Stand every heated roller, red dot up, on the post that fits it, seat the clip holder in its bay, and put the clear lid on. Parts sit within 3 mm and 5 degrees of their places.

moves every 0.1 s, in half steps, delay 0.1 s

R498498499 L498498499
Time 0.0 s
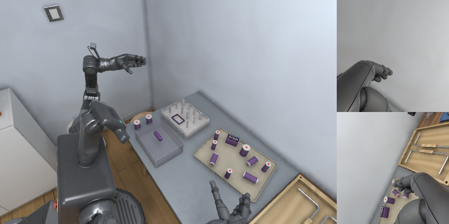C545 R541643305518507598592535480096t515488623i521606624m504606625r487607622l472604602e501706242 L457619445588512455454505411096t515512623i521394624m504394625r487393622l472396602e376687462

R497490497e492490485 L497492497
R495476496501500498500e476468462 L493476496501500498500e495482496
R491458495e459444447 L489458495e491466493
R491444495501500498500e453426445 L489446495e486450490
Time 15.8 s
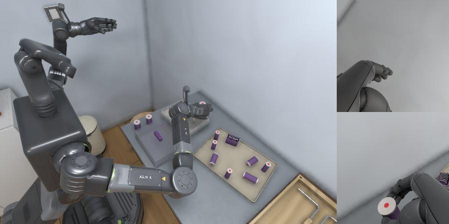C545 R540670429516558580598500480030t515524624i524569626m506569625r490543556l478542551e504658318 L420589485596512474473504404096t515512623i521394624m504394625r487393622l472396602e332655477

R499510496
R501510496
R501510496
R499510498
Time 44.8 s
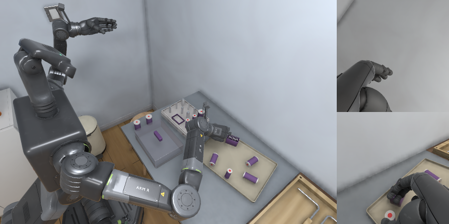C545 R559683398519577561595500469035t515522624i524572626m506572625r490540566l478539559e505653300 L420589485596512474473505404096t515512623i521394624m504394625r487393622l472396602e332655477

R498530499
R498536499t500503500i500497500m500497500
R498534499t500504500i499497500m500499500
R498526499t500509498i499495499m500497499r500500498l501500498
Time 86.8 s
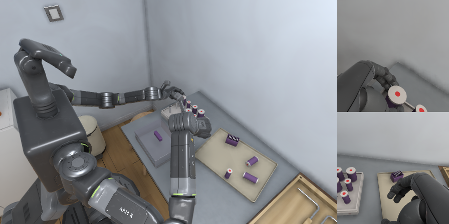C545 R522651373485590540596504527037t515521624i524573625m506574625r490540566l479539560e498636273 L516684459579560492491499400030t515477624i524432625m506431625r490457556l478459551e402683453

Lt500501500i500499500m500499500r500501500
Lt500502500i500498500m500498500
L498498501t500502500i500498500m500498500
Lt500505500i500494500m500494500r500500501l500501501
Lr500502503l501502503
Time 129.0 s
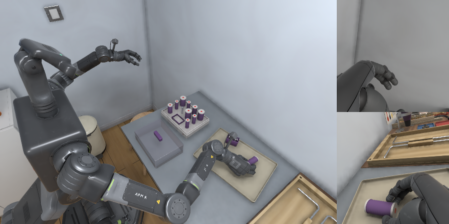C545 R590701360566564539551500414023t515527624i524565625m507566625r490540559l479540554e498671301 L446651511582558494493500400045t515483624i524423625m506423625r490460566l479461559e336661476

R496478501499498502500e507486498
R488458511495492503500r500501498l500501499e510478493
R476440526488482505500
R458430546479468509500
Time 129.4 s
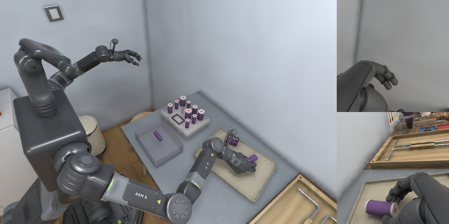C545 R589696362564566540554498416023t515527624i524565625m507566625r490541557l478541552e498669300 L446651510582558494493500400045t515483624i524423625m506423625r490460566l479461559e336661476

R443424563470456510500
R430428576464448510500
R426434583461446512500t501509498m499496498r499501499e520460518
R424440584458446509500t501510497i500495499m499495498l500500499e521458529
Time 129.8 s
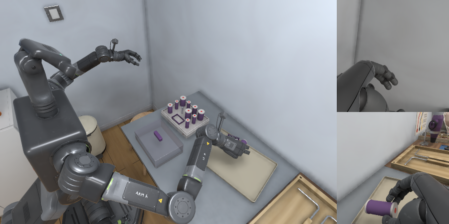C545 R577682375547578541577487438023t515527624i524565625m507566625r490542557l478542552e501663300 L446651510582558494493500400045t515483624i524423625m506423625r490460566l479461559e336661476

R423444586457444506500t501511497e520460539
R423452586455444504500t501509498m500496499e517466549
R426456585455446504500t501507498i499496499m500497499e515464556
R424460584454446499500e511464563
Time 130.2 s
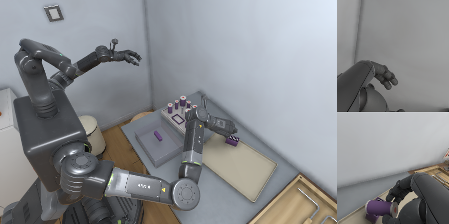C545 R561673392530591529594477476023t515528624i524565625m506566625r490542556l478542551e505655307 L446651511582558494493500400045t515483624i524423625m506423625r490460566l479461559e336661476

R424464582455446498500e508462567
R424468582454446495500e505464570
R424472582454448493500e501462575
R424476582455448491500e496462578
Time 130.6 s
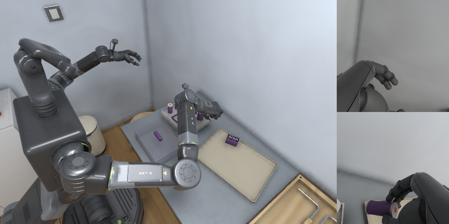C545 R546666408524597508595474520023t516527624i524565625m506566625r490543556l478542551e507648320 L446651511582558494493500400045t515483624i524423625m506423625r490460566l479461559e336661476

R426478579456448487500e493462577
R424482576454448485500e486464577
R425486574454448485500e482466578
R427492573457450483500e476468576
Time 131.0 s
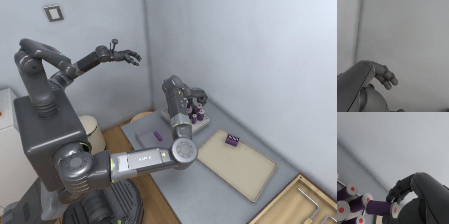C545 R531663424534593488578479559023t516527624i524565625m506566625r490543556l478542551e506640336 L446651511582557494493500400045t515483624i524423625m506423625r490460566l479461559e336661476

R430502571457450482500e473474573
R434508564462452481500t500509498m500496499e472480567
R440518556465456484500t500508499e473490557
R457526540475468487500e478500541
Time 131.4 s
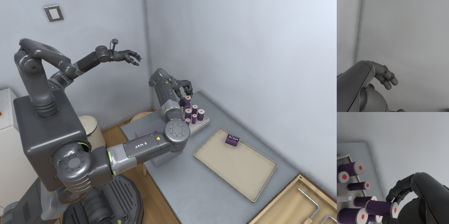C545 R518663437551582476552493585023t515528624i524565625m506566625r490543556l478542551e500635350 L446652511582558494493500400045t515483624i524423625m506423625r490460566l479461559e336661476

R474528524486480492500t500507499
R487524509495490496500m500497499
R496512501
R499502498500500500500
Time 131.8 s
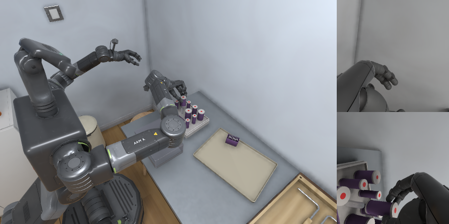C545 R514668442559577475540499592023t515527624i524565625m506566625r490543556l478542551e497635356 L446651511582558494493500400045t515483624i524423625m506423625r490460566l479461559e336661476

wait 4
R499498496
hold
hold
R501498496
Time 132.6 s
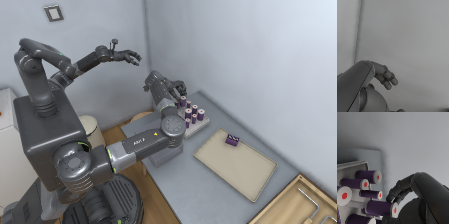C545 R513669442559577475540499592023t515527624i524565625m506566625r490543556l478542551e497636356 L446651511582557494493500400045t515483624i524423625m506423625r490460566l479461559e336661476

hold
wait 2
R499500496502500507500
R499504496505500512500
R499508496505500510500
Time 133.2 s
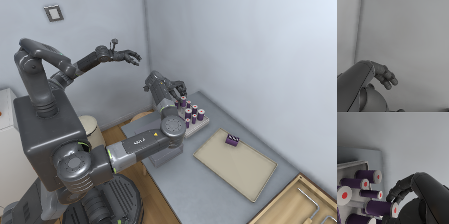C545 R514669442558578475540499592023t515527624i524565625m506566625r490543556l478542551e498636355 L446651511582557494493500400045t515483624i524423625m506423625r490460566l479461559e336661476

R499510496
R499510498
R499510498
R501510498
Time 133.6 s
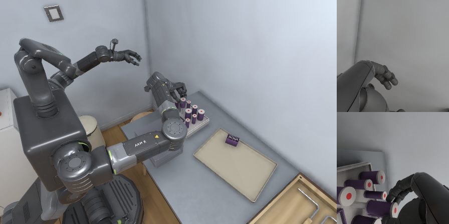C545 R513671442554581477540499592023t515527624i524565625m506566625r490543556l478542551e498638354 L446651511582558494493500400045t515483624i524423625m506423625r490460566l479461559e336661476

R501510498
R501506498
hold
R499498498
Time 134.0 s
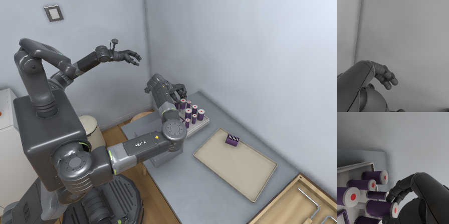C545 R514674442554581477540499592023t515527624i524565625m506566625r490543556l478542551e498639354 L446651511582558494493500400045t515483624i524423625m506423625r490460566l479461559e336661476

hold
hold
R499510496
R499522496
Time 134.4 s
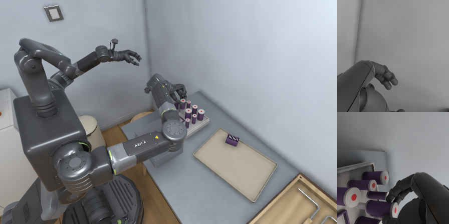C545 R513674442554581477540499592023t515527624i524565625m506566625r490543556l478542551e498639354 L446651511582557494493500400045t515483624i524423625m506423625r490460566l479461559e336661476

R499534496
R501536498
R501534498
R499528498t500506498i499497499
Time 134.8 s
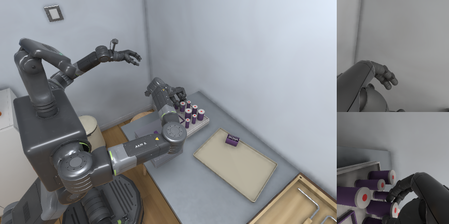C545 R513680442554581477540499592023t515527624i524565625m506566625r490543556l478542551e498642354 L446651511582558494493500400045t515483624i524423625m506423625r490460566l479461559e336661476

R499516498500500500500t500502500i500499500m500499500
Rt500499500i500501500m500501500
Rt500499500i500502500m500502500
Rt500498500i500502500m500502500
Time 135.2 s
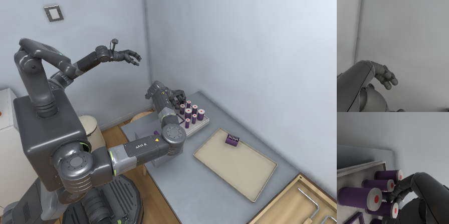C545 R513684442554581477540499592025t515526625i524565625m506566625r490543556l478542551e497645354 L446651511582557494493500400045t515483624i524423625m506423625r490460566l479461559e336661476

Rt500498500i500503500m500503500
Rt500495500i500506500m500505500r500499502l500499501
Ri500506500m500505500r500497503
Rr500498506l501498505
